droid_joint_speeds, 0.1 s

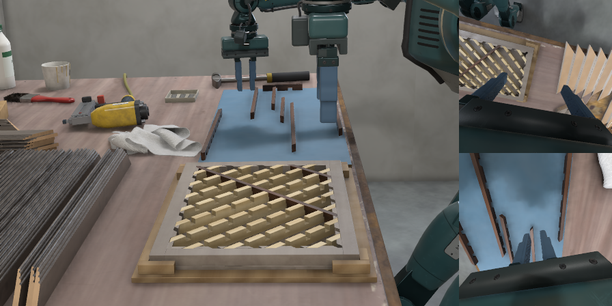R joints 85 67 -89 85 -91 87 -81, 481 -429 99, 0 1 -100, 99 17 0, 20. L joints 1 96 21 114 106 -108 27, 328 420 266, 0 -1 -100, 1 100 -1, 110. Torso joints 364. Base. Camera 380 1418 516, 8 -95 -30, -100 -7 -4

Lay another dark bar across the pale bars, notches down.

[-0.03, 0.01, 0.06, -0.84, 0.01, 0.04, -0.52, 0.82, -0.01, 0.01, 0.00, 0.00, 0.00, 0.01, 0.00, 0.00, 0.000, 0.000, 0.000, 0.00]
